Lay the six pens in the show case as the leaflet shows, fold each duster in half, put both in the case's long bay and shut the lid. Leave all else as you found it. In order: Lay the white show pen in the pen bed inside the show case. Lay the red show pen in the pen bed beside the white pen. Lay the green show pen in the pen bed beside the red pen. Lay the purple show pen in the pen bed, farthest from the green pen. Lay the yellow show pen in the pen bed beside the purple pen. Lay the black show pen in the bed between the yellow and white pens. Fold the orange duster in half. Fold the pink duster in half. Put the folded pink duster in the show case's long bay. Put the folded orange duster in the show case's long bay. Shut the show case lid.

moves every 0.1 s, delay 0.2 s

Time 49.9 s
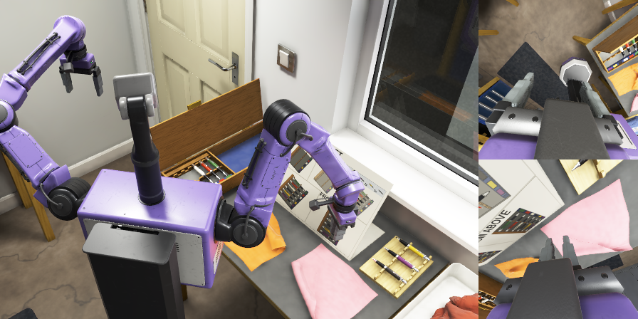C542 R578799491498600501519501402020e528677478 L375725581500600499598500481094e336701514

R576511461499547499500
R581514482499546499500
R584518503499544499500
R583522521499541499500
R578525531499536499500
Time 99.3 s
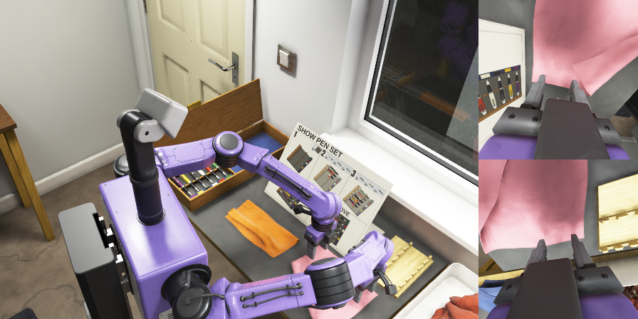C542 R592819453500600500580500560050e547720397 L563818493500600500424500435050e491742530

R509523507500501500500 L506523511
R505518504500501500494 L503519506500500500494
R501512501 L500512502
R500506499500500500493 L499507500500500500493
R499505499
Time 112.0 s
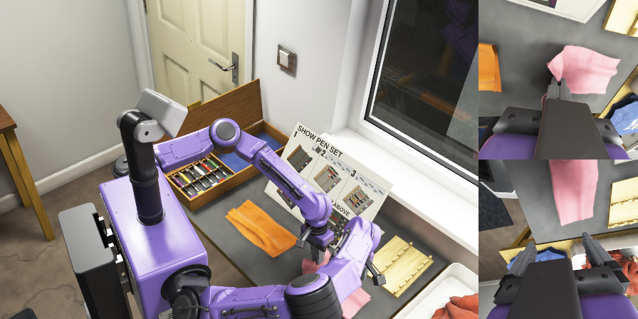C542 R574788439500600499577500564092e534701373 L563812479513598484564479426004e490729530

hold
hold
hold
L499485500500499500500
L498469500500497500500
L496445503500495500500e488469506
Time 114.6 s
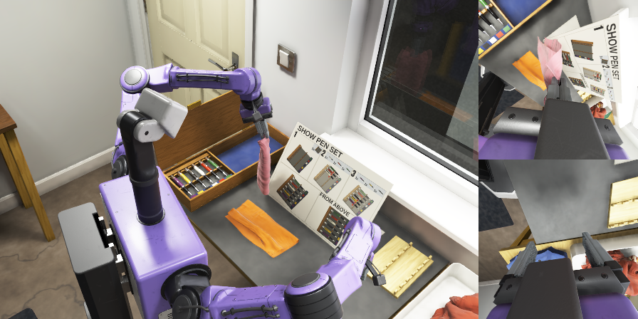C542 R574788439500600499577500564092e534701373 L520753563531595499595469498004e420710569

L474502594502475497500e488519505
L492506593502475495500
L509510590503474494500
L527514583504475492500
L539517575506476492500
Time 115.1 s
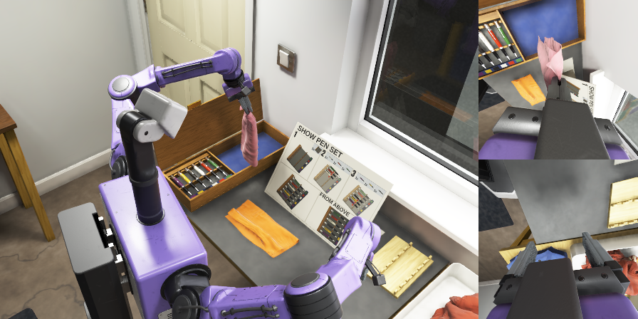C542 R574788439500600499577500564092e534701373 L508752597534594509590465526004e411719572

L546520567507477492500
L548523560507479492500
L542531550506483493500e553508499
L532539538505488495500
L516546520503492497500
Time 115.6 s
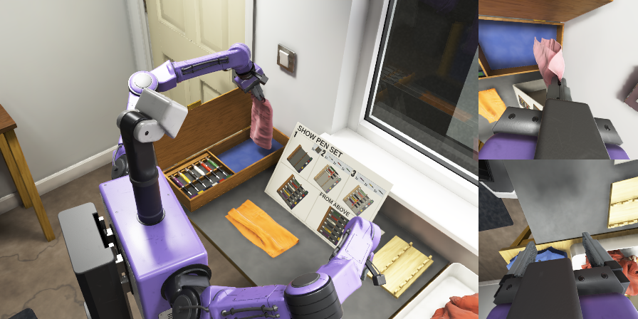C542 R574788439500600499577500564092e534701373 L522758624537590524575456549004e428715571

L499550504501496500500
L481547486498498502500
L467543473496499504500e463508507
L459540465495500506500e455509506
L455540463494500507500e455512505
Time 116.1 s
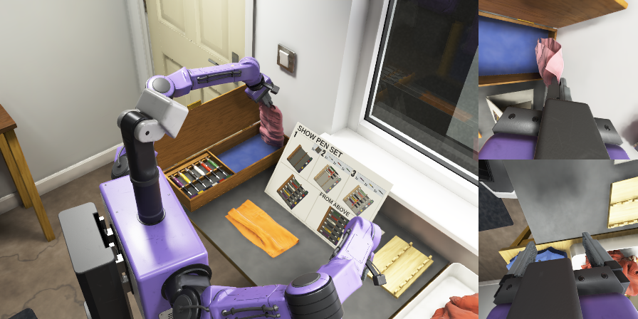C542 R575789439500600499577500564092e534701373 L528774632537588531568452555004e436719572

L456543463493500508500e459515504
L458546465493500508500
L460549466493500508500
L462550468493500508500
L465551470493500508500
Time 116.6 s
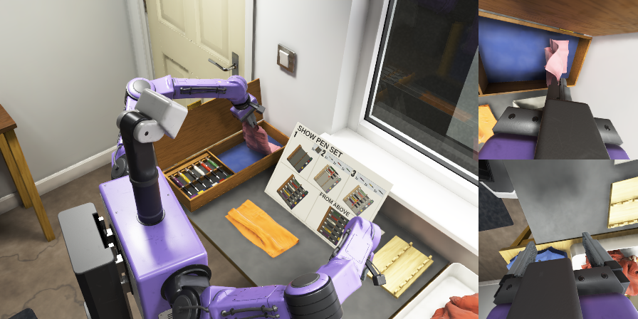C542 R574788439500600499577500564092e534701373 L512789619530592525571461559004e420724574

L467551472494500508500
L470550474494500507500
L472549476494500507500e492515501
L476544479494500507500e496512501
L480538483494500506500
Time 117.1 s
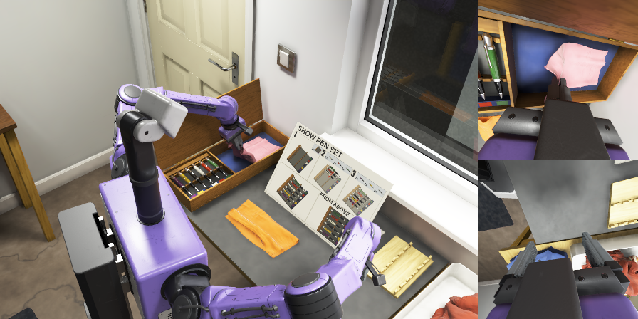C542 R574788439500600499577500564092e534701373 L499808609521596518574473561004e411730575

L487525489496500505500
L493514494
hold
hold
hold
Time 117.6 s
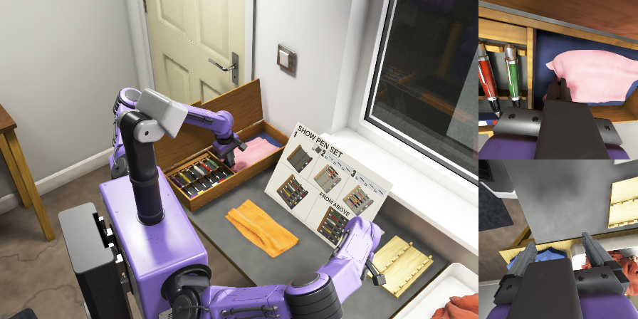C542 R574788439500600499577500564092e534701373 L492822603513598511576482562004e411733575

L500500500500500500516
hold
hold
hold
hold
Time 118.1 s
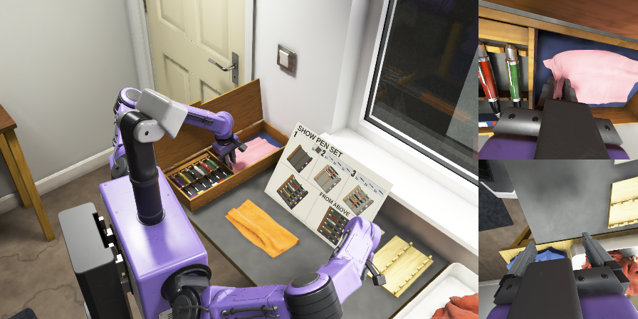C542 R574788439500600499577500564092e534701373 L492822602513599511576483562020e411733575

hold
L500488500
L500475499500500500503
L500459498500501500500
L501450494499503500505
L503449482498513502500
L506454468497524504506
L508465454497535506500e501493499
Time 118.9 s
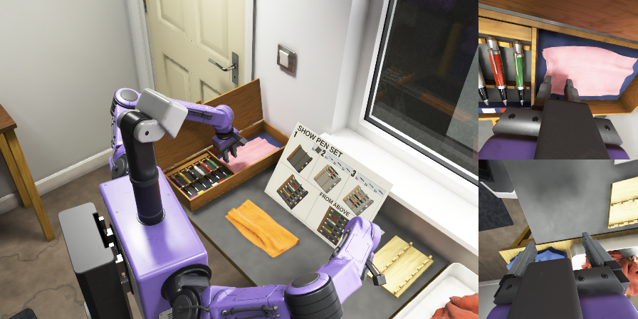C542 R574788439500600499577500564092e534701373 L492813602513599511577483562028e407733574

L510476446497542507505e508488500
L510487441497546508500e515485501
L510495440498547508505e520482501
L510502439499548508500e524482501
L511507439499548506505
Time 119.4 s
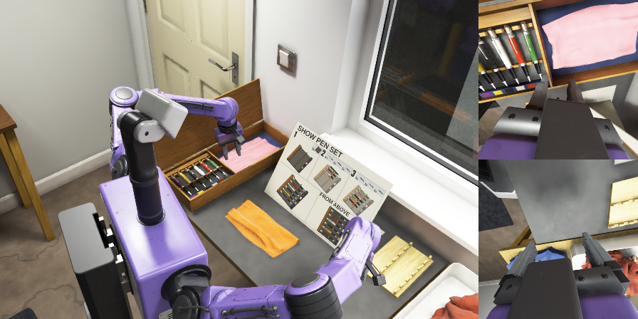C542 R574788439500600499577500564092e534701373 L494800587510599503596490527039e407730574

L511515439500548504500
L511522439500548503505
L510530440499547501500
L510535442498546499500e533501502
L509534450498540498500e530505502
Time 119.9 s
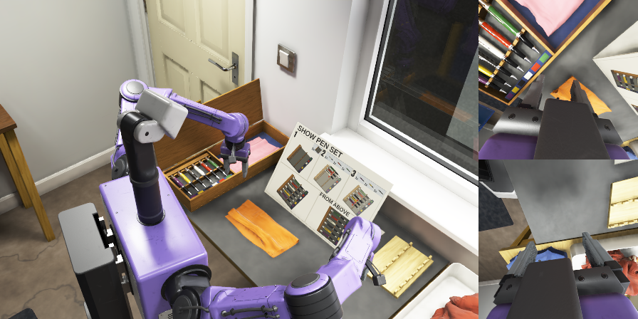C542 R574788439500600499577500564092e534702373 L498802564502600500594498466054e417724574

L507530459498532498500e525507502
L504520474498520498500
L502511485499511499503
hold
hold
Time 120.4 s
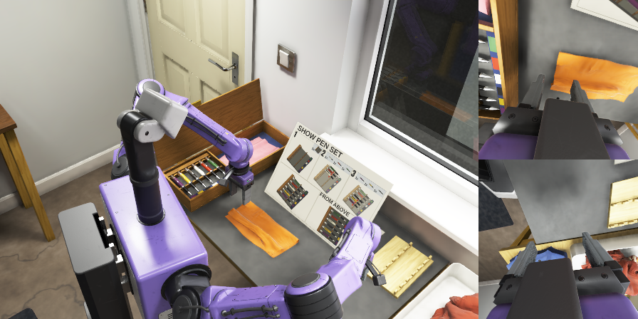C542 R574788439500600499577500564092e534701373 L501814546502600497566497425054e428724574

hold
hold
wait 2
L502513502500498500500
L504525504500497500500
L504534505
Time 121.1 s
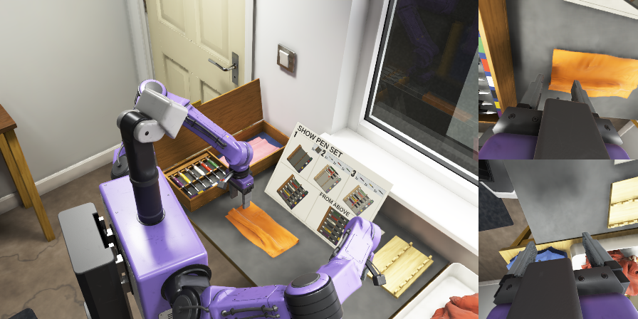C542 R574788439500600499577500564092e534701373 L501815545503600497564496423057e429725574

L504533504
L502526502
L501519500500500499487
L502511498
L504506496500500499488
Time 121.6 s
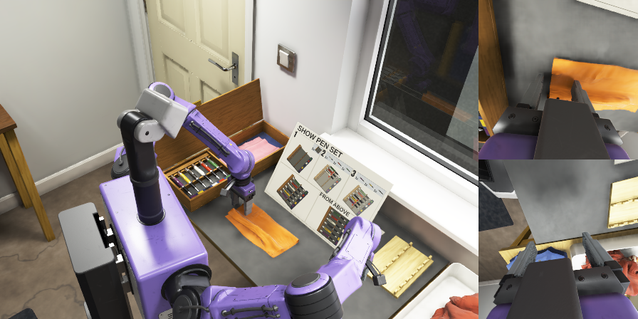C542 R575788439500600499577500564092e534701373 L503826546502600497565496424057e434727574

L505503494499500499500
L507502493499500499490e505504500
L507502492498500499490
L507502493497500498490
L507502493497500498490
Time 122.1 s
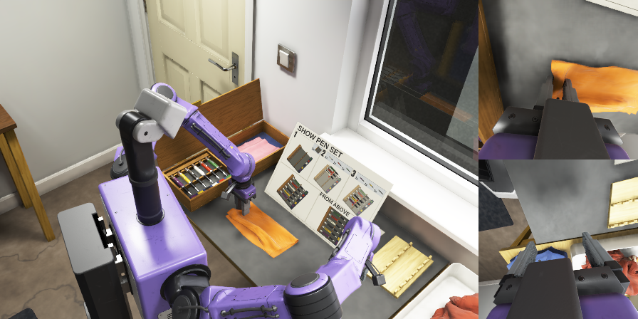C542 R574788439500600499577500564092e534701373 L504827544503600496565495425023e437728574

L506503493497500498492
L506503494498500498493
L505503494
L505503495
L504501495
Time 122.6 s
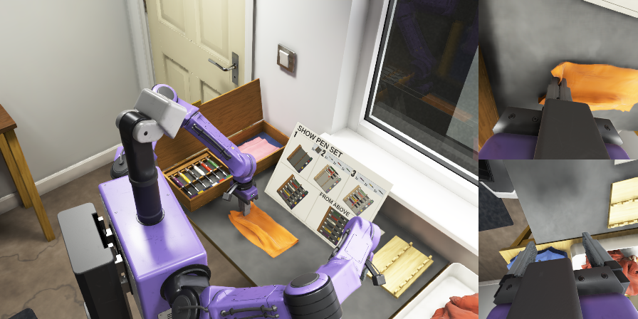C542 R574788439500600499577500564092e534701373 L506827542506600494565491425005e437729574

L504496496498500499500
L504488495497500498500
L508474492496500496500
L512461487494500495500
L518450479492500493500e487490500
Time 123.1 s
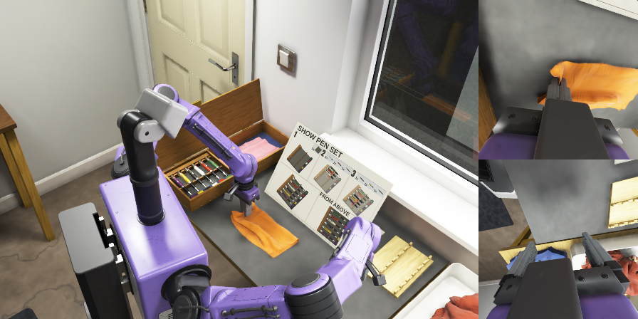C542 R575789439500600499577500564092e534701373 L507826541507599492565489425004e438729574

L522448474491500493500
L519459478493500494500
hold
L505489494
hold
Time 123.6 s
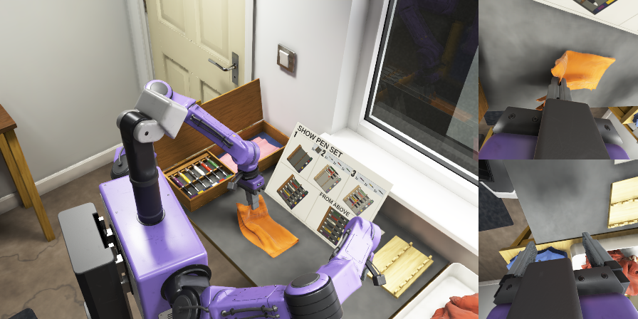C542 R574788439500600499577500564092e534701373 L514809533515597483564477426004e434725574

hold
hold
L502486500500498500500
L503471500500496500500
L504448501500494500500e489483496
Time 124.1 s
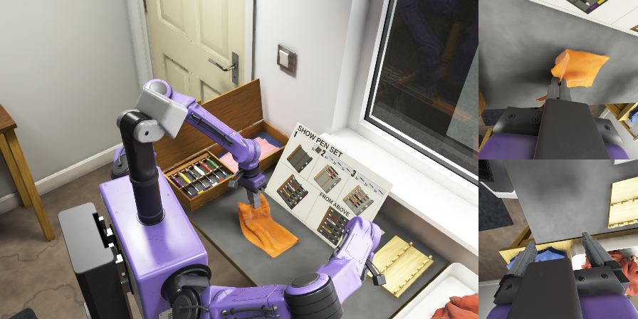C542 R574788439500600499577500564092e534701373 L514808533516597482564476427004e434724574

L504431502500491500500e485479495
L503419507500487500500
L501414514500483499500
L498414524499479499500
L494417534499475499500e472483492
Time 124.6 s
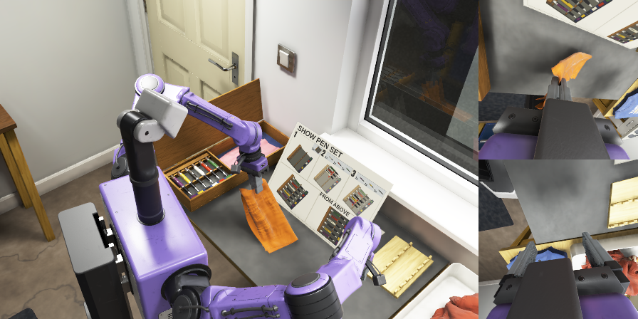C542 R574788439500600499577500564092e534701373 L516787534518597483571476434004e430718572

L490426548499471499500e469491495
L486438562499467498500e468500497
L482454576499465497500e467509500
L480469585499464497500e469517503
L478482591499464497500e473527506
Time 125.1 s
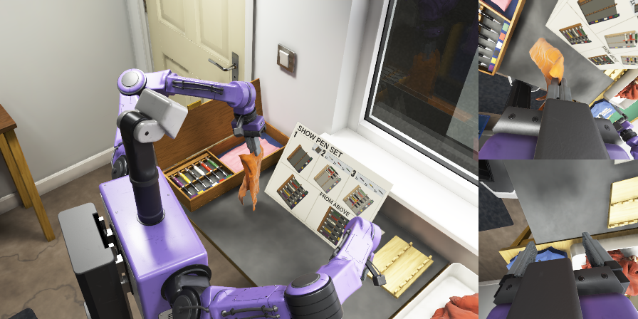C542 R574788439500600499577500564092e534701373 L513758549525596490588473462004e419712570

L478492594500464497500e478528506
L481498595500465496495e485524505
L487501595501465495500e492514503
L497504593502466494500e505504503
L509507589503468494500e516495502
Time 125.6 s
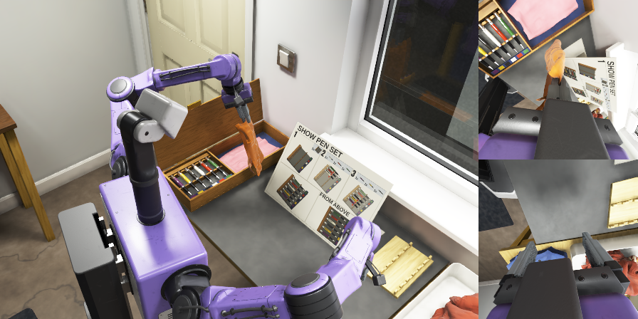C542 R574788439500600499577500564092e534701373 L507752582532595501595468504003e409720572

L523510583504470493500
L534512577504473492500
L543513571505475492500
L547515565506477492500
L547520558507480492500
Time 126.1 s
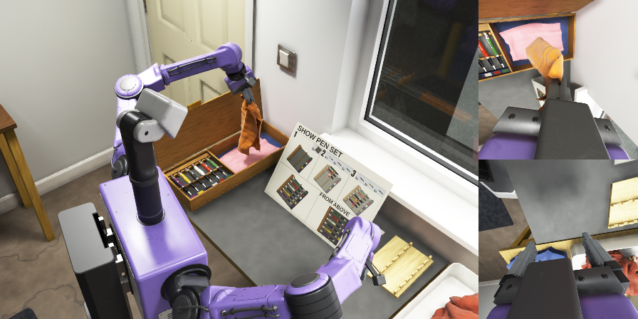C542 R574788439500600499577500564092e534701373 L512755613536592515583461539003e415719572

L543526550507483493500
L533535537505488495500
L520542523503492497500
L501546505501496499500
L484546489499498502500e480511507
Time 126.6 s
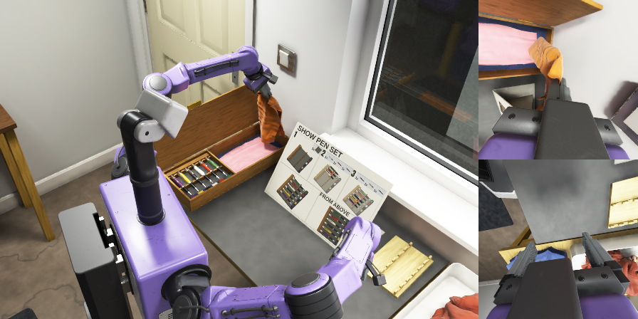C542 R575788439500600499577500564092e534701373 L528763632538588529569452554003e436716571

L470542476497499504500
L462539468495500505500
L459537464494500506500
L459539464494500507500
L460542465494500508500e463516503
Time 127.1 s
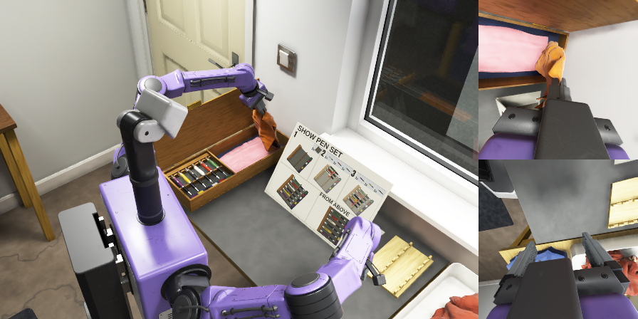C542 R574788439500600499577500564092e534701373 L521779628535589529569455557003e430720573

L462545467494500508500
L463548468493500508500
L465548470493500507500
L467549472494500507500
L469548474494500507500
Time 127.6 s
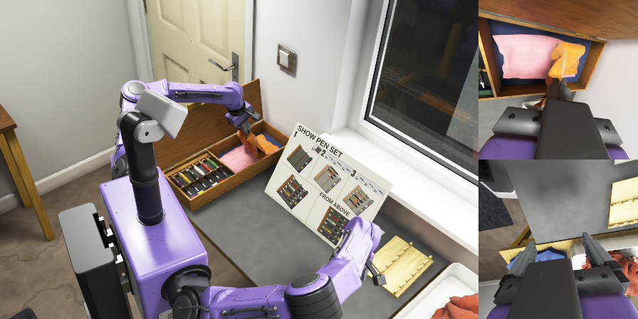C542 R574788439500600499577500564092e534702373 L507795615526594522573466560003e416726574

L472547476494500507500
L474546478494500507500
L478542481494500507500
L482536484495500506517
L488524489
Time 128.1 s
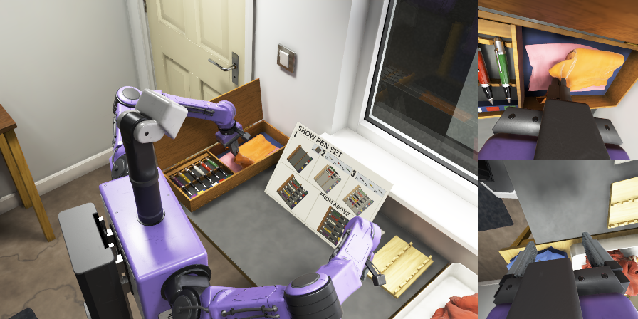C542 R574788439500600499577500564092e534702373 L496813606518597515575477562003e410731575

Le500506501
hold
hold
hold
hold
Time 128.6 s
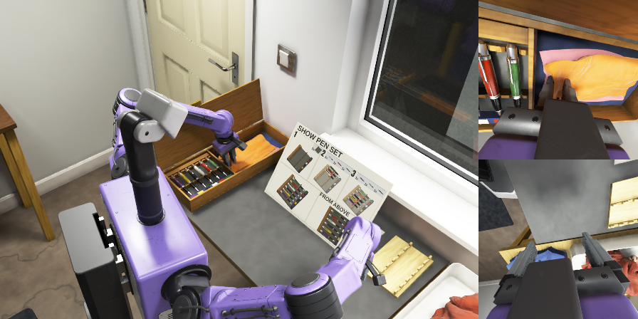C542 R574788439500600499577500564092e534701373 L492821603513598511576482562020e410733575

L500500500
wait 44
L500487500500500500503
L500473500499500500505
L500457500499501500500
L498447499499505501500
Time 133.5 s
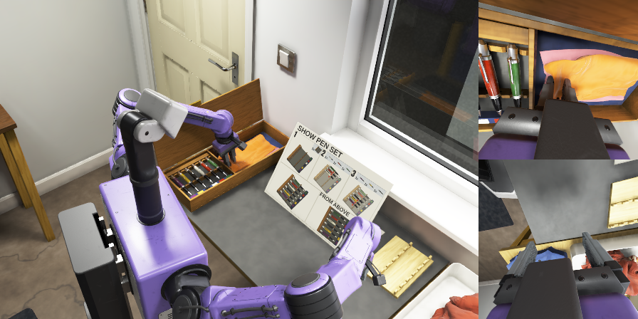C542 R574788439500600499577500564092e534701373 L492819603513598511576482562025e410734575

L496437497499514502500
L492431496498525503504
L489426494498536505500
L486424493498545506500
L484424492498550507500e499494499
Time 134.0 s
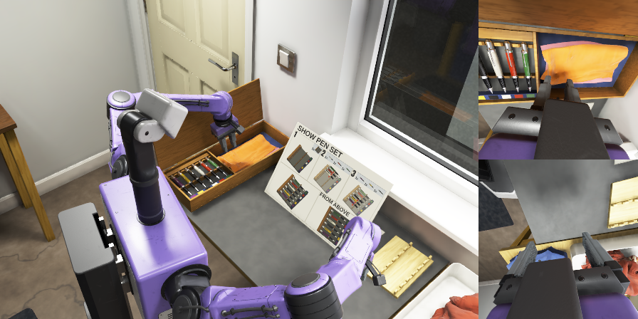C542 R574788439500600499577500564092e534701373 L491798602513599508584484551029e404734574

L483425493498552507503
L481428495499553508500
L478431498500554508500e506483499
L472436505502554509500e506483499
L466443513503553509500e501489498
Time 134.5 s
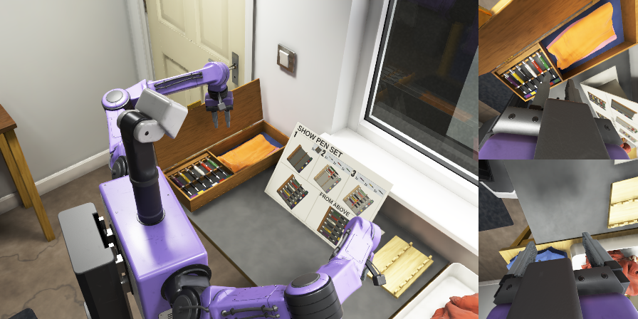C542 R574788439500600499577500564092e534701373 L484771600507600500599493491032e402733573

L456459527504548509500
L449475538505542509500
L450491541505532508500
L457500538504523506500
L471503526503514504500
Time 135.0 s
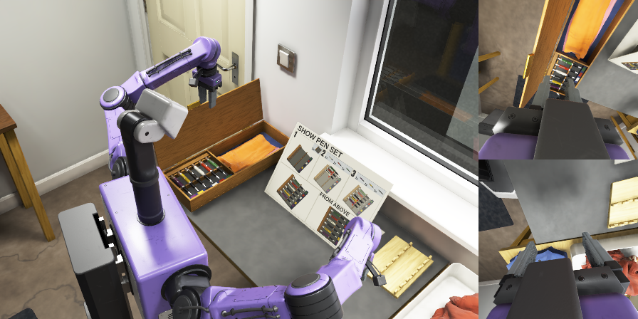C542 R574788439500600499577500564092e534701373 L470753607498600503575504434032e402730572

hold
hold
hold
hold
hold
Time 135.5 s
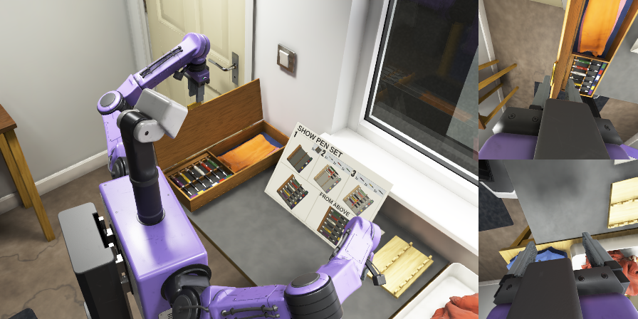C542 R574788439500600499577500564092e534701373 L461754616494600507564509423032e399734572

L498507503
L497514504499500499500
L495521506
L494525507498500499492
L495525507
L496523505
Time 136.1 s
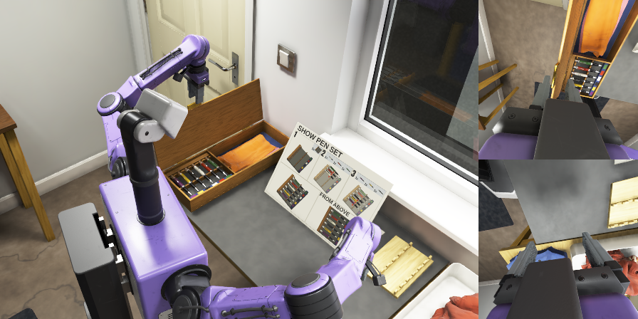C542 R574788439500600499577500564092e534701373 L461757617495600506564508423032e399736572

L498516503
hold
hold
hold
hold
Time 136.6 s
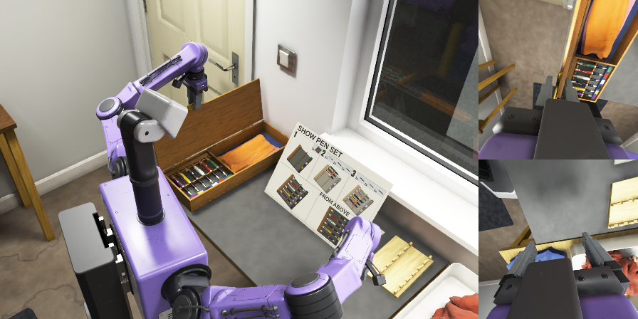C542 R574788439500600499577500564092e534701373 L459764618495600505564507423024e397740572

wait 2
L507499492503500502494
L514498483506500504492
L524498471509501507500
L531499463512501510500
L536503457513500512500e517476504
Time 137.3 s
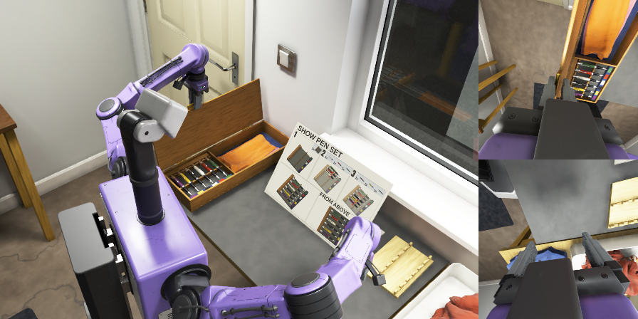C542 R574788439500600499577500564092e534701373 L460765617494600507564510423016e397740572

L539508454515500513500e525472505
L539514453515500513500e530467504
L539520454515501513500e537464503
L538526455515501513500e545462501
L536531457516500513500e555464499
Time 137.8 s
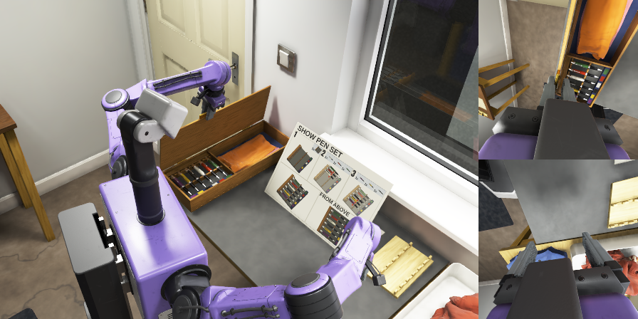C542 R574788439500600499577500564092e534701373 L473766602479595525560532427016e404732573

L534537460516500513500e561469497
L531541462516500513500e568475494
L528545466515500513500
L526549469515501513500
L523553473515501512500
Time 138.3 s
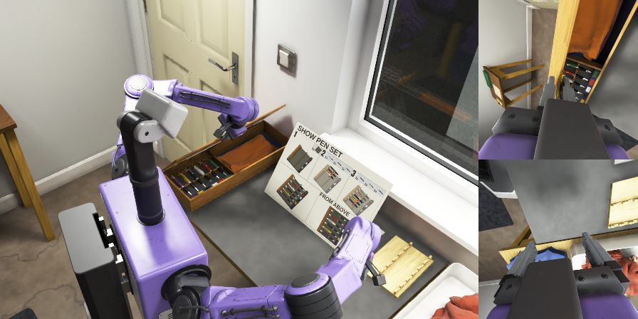C542 R574788439500600499577500564092e534701373 L486777586464582543552557436016e424718573

L520555477515501512500e576511480
L515553481514500511500e569519479
L511549486513500510500e559524480
L507543491511500509500e549525481
L505537494509501507500e539524483
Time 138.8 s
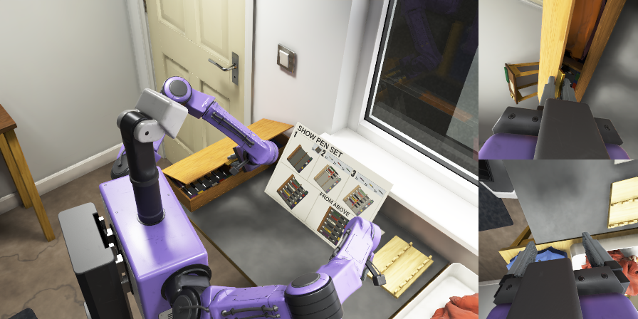C542 R574789439500600499577500564092e534701373 L494796575451565558541576450016e453718566

L503530497508501506500e530522486
L502524498506500505500
L501515499504500503500
hold
L500503500
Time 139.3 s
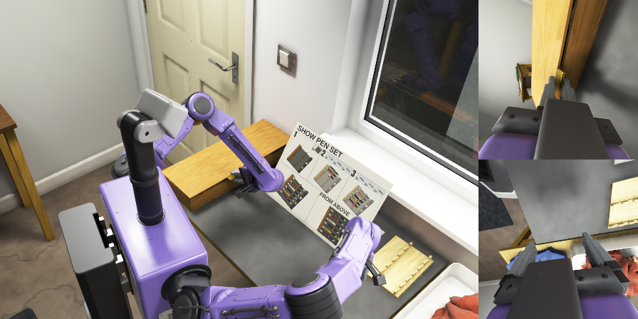C542 R574788439500600499577500564092e534701373 L497810573446552566533586460016e468726559

hold
hold
hold
L500501500499500500513
L501500498499500500515
L507495492
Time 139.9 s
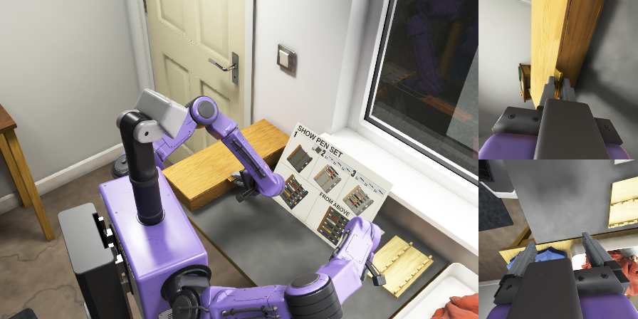C542 R574788439500600499577500564092e534701373 L497812573445549567531587462017e470728558

L513488485500500500503
L519482477e515489483
L523478472500500500513e517487479
L525473470e517484477
L525467471500500500529e515479475
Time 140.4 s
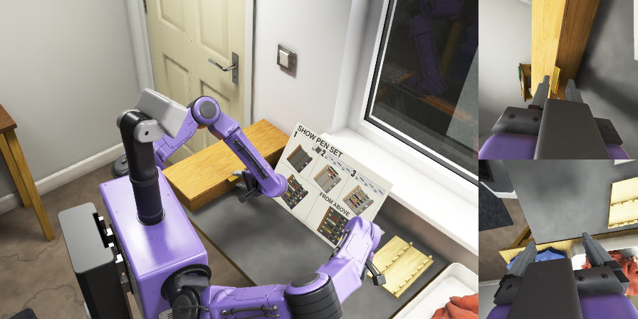C542 R574788439500600499577500564092e534701373 L499810570445550567531587461035e472726555

L522459474e511474475
L520453477500500500517e506470476
L515454481e502470479
L512460486e500474483
L507473492e500483489
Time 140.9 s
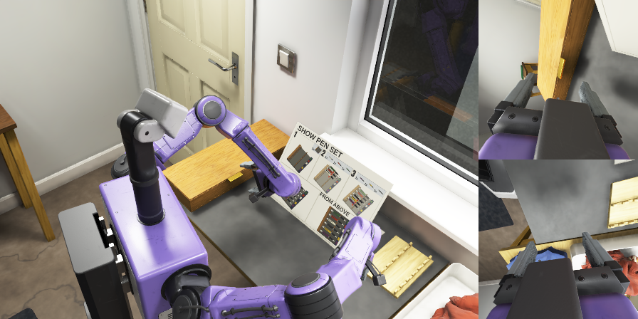C542 R574789439500600499577500564092e534701373 L508798559445550567531587461094e477718546

hold
L501494499
hold
hold
hold
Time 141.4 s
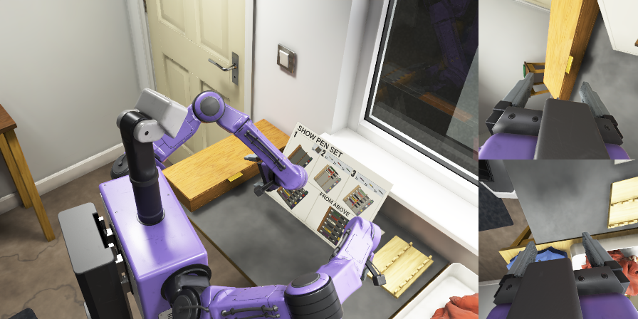C542 R574788439500600499577500564092e534701373 L511787555445550567531587461094e477712542

hold
hold
hold
hold
hold
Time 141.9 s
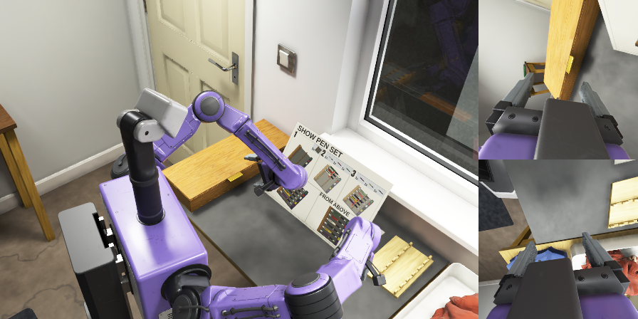C542 R574788439500600499577500564092e534701373 L511787555445550567531587461094e477711542

hold
hold
hold
hold
hold
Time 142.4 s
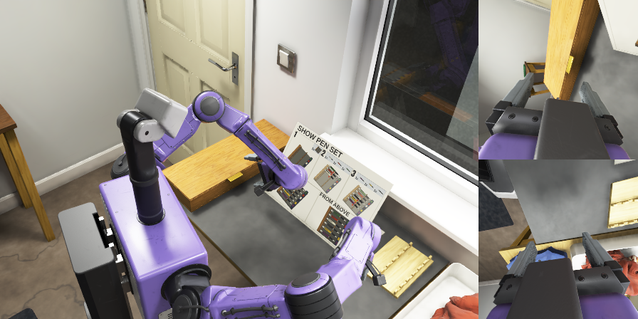C542 R574788439500600499577500564092e534701373 L511787555445550567531587461094e477711542

done
